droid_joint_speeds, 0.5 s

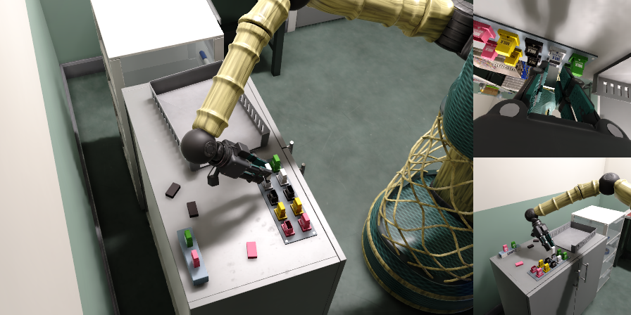R joints 114 34 40 74 -29 -99 39, 752 -295 86, -66 25 -71, -35 -94 0, 23. Torso joints 533. Base. Camera 1398 350 1264, -41 -47 -78, -77 64 2

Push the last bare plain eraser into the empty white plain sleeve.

[-0.02, 0.00, -0.01, 0.00, -0.01, 0.03, -0.01, 0.88, 0.000, 0.000, 0.000, 0.000]
